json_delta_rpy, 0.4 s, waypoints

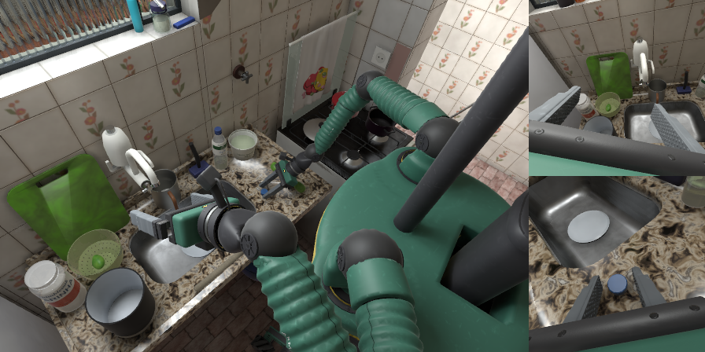R 512 -118 850, 44 55 -71, 78 -62 0, 48. L 403 357 1398, 84 1 -54, -22 -90 -37, 110. Base. Camera 85 520 1906, 35 -52 -78, -79 -61 5

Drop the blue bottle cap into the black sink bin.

{"right": {"position": {"x": 0.5, "y": 0.8, "z": -1.6}, "rotation": {"roll": -0.1, "pitch": 0.0, "yaw": 0.0}}, "left": {"position": {"x": -0.7, "y": 0.1, "z": 0.1}, "rotation": {"roll": 0.0, "pitch": -0.1, "yaw": 0.0}}}
